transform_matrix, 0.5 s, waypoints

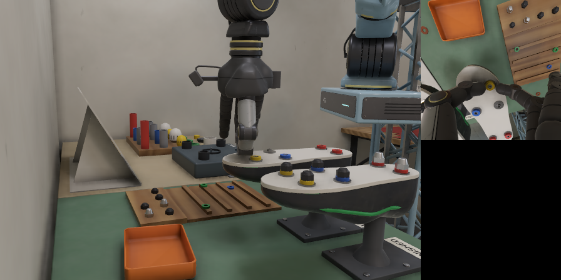R 481 485 173, 0 -5 -100, 4 -100 5, 19, tips 0 -22 158, 30 120 161, 0 20 161, -30 119 162. Camera 526 1162 316, 2 -98 -18, -100 -3 1
matrix: 0.999 0.038 -0.001 0.481 0.038 -0.998 -0.053 0.485 -0.003 0.052 -0.999 0.173; gripper: 0.019; thumb: 0.000 -0.022 0.158; index: 0.030 0.120 0.161; middle: 0.000 0.020 0.161; ring: -0.030 0.119 0.162

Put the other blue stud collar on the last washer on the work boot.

matrix: 0.937 0.350 0.017 0.481 0.350 -0.935 -0.051 0.485 -0.002 0.053 -0.999 0.186; gripper: 0.017; thumb: 0.000 -0.021 0.158; index: 0.030 0.125 0.157; middle: 0.000 0.019 0.160; ring: -0.030 0.125 0.157
